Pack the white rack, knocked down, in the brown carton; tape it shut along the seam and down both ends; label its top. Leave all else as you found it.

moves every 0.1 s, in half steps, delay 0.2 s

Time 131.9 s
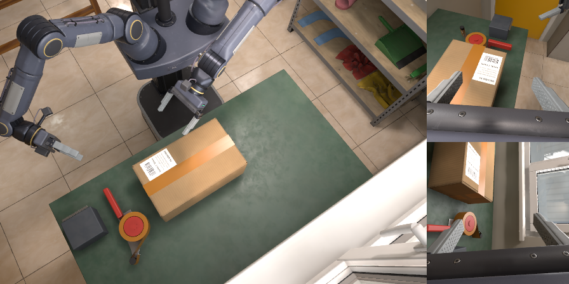C570 R402755329588531465525405481110e392686392 L476750359445562444429500570110e556686448

hold
hold
hold
hold
hold
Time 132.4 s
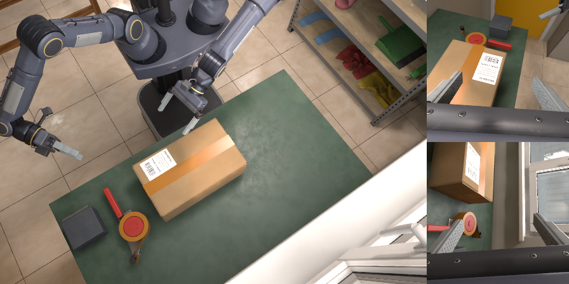C570 R402755329588531465525405481110e392686392 L476750359445562444429500570110e556686448

done
